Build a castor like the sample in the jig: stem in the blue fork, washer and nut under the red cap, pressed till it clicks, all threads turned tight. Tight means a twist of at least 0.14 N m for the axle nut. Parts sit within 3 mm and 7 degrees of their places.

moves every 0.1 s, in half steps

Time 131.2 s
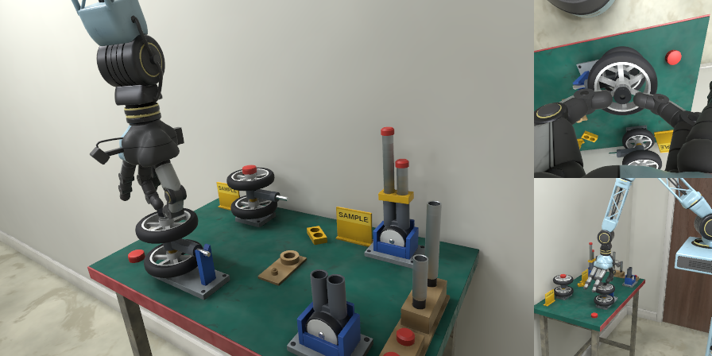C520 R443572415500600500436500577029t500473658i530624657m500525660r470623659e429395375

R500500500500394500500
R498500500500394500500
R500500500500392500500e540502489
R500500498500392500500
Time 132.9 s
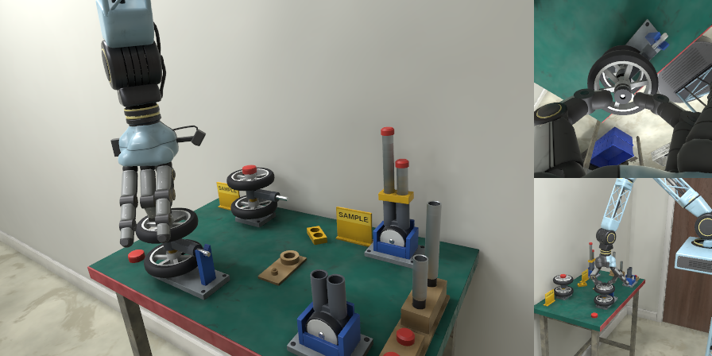C520 R443572415500600500504500400028t500473658i530624657m500525660r470623659e460400365

Rt500510500m500495500
Rt500504500m500495500
Rt500498500m500498499
Rt500500498i500497503m500491496r500500499
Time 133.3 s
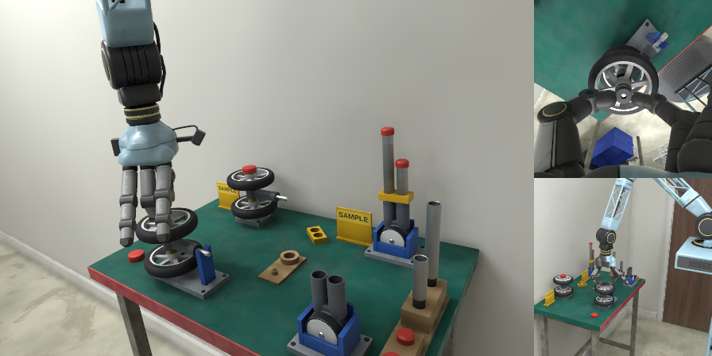C520 R443572415500600500503500400020t500478658i530624657m500522661r470622659e460400365

Rt500505496i500494505m500486493r500496503
Rt500508495i500493506m500486492r500493506
Rt500509496i500492506m500487494r500493505
Rt500508497i500492506m500489495r500496503
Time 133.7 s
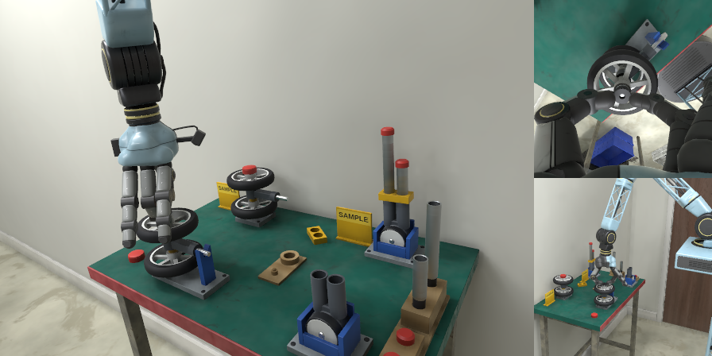C520 R443572415500600500503500400018t500477657i530619662m500519659r470614666e460400365

Ri500492506m500488495r500497502
Rt500508496i500492505m500487494r500495503
R500500500500520500500t500509496i500492505r500496502
R500500500500562500500i500492505m500486494r500496502e459488515
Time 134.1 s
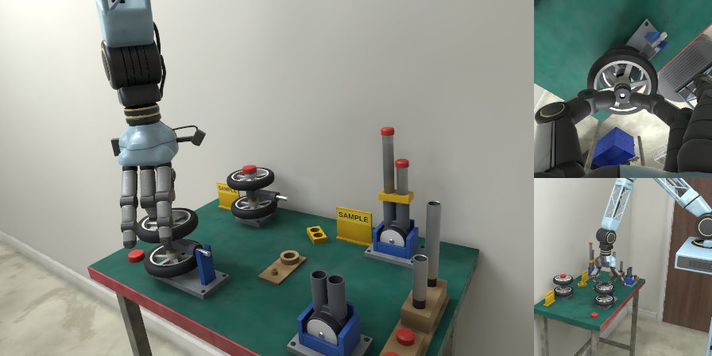C520 R443572415500600500498500400018t500478657i530608669m500519660r470608670e459400365

R500500500500598500500i500492505r500495503
R500502500500612500500i500492504m500485493r500493504
R502502500498612500500t500510495i500493504m500484492r500493504
R502502500498610500500i500494503
